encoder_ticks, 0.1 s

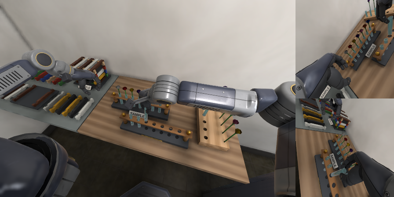R joints 6 95 -88 98 64 -70 58, 426 120 207, 1 -1 -100, 77 64 0, 11, tips 15 32 124, 23 60 125, 6 58 125, -10 40 63, -21 40 57. L joints 91 97 -87 94 113 -58 -26, 450 410 228, 0 0 -100, -91 42 0, 32, tips 14 -23 124, 24 -70 125, 6 -70 125, -10 -40 66, -22 -39 59. Torso joints 548. Base. Camera 110 24 630, 66 19 -73, 27 -96 0
2119,3126,1041,3165,2775,1256,2703,11,15,32,124,23,60,125,6,58,125,-10,40,63,-21,40,57,3086,3156,1059,3120,3330,1383,1754,32,14,-23,124,24,-70,125,6,-70,125,-10,-40,66,-22,-39,59,548,0,0,2048

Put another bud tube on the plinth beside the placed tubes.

2116,3116,1027,3170,2752,1260,2713,8,15,34,123,23,58,125,6,57,124,-10,41,63,-21,40,57,3086,3156,1059,3120,3329,1383,1754,32,14,-23,124,24,-70,125,6,-70,125,-10,-40,65,-21,-39,59,548,0,0,2048
